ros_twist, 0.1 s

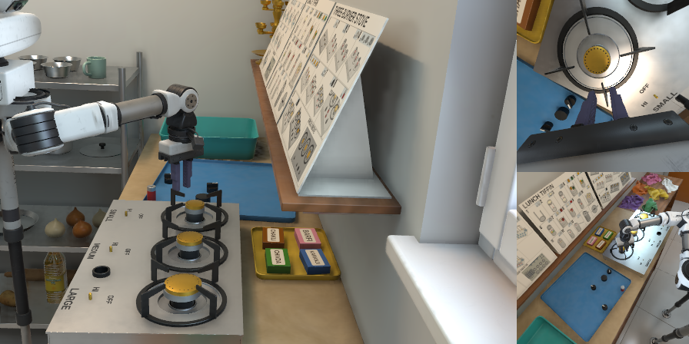R 650 -79 142, 0 0 -100, -70 -72 -1, 24. Base. Camera 767 -1458 667, 5 94 -33, 100 -4 5

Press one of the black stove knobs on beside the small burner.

twist: {linear: {x: -0.034, y: 0.160, z: 0.103}, angular: {x: 0.00, y: 0.00, z: 0.29}}
gripper: {position: 0.024}
cmd_vel: {linear: {x: 0.000, y: 0.000}, angular: {z: 0.00}}
